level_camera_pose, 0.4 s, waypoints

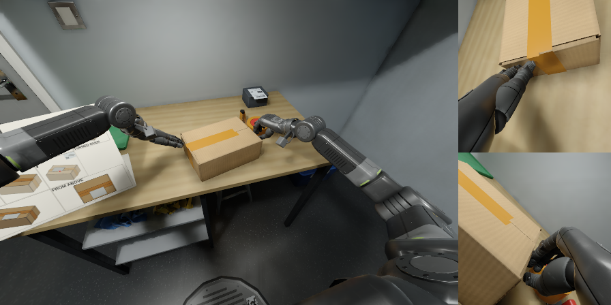R 126 463 545, -28 90 32, -60 -43 68, 6, tips 16 36 125, 21 57 125, 4 57 126, -12 57 122, -27 60 109. L -239 462 410, -13 97 -21, -53 -24 -81, 30, tips 55 -104 75, 26 -143 98, 4 -155 100, -18 -145 97, -40 -123 85. Base. Head -17 43. Camera 550, 1 72 69, 100 -1 0
R532616386472590532440457568006t500500500i500500500m500500500r500500500l500500500 L440615353487597479447476419030t500500500i500500500m500500500r500500500l500500500 B500500500 E500500

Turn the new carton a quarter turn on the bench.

R531616375460586532434449555006i500499500r500501500l500501500 L437615369485597481439476424029i500499499m500501501
